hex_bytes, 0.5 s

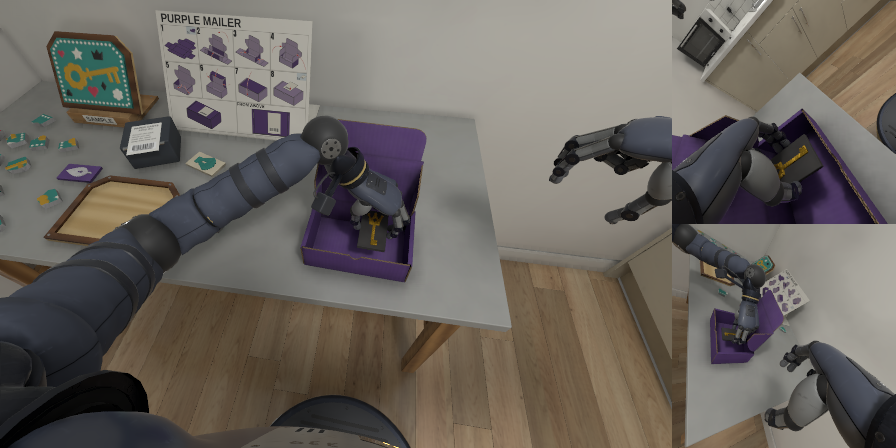R 329 307 271, -11 99 13, -63 -17 76, 65, tips 15 7 124, 23 86 125, 6 87 125, -10 41 66, -21 39 60. L 79 513 360, -2 100 5, -98 -3 19, 51, tips 15 -11 124, 24 -77 126, 6 -77 125, -10 -42 58, -22 -41 53. Base. Camera 602, 0 81 58, 100 0 0

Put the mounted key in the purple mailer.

80080080080080080053D8008008008008008008008008008008008008008008007FE7E88FC7EA80580B9FA800800800800800800800800800800800800800800800800800800
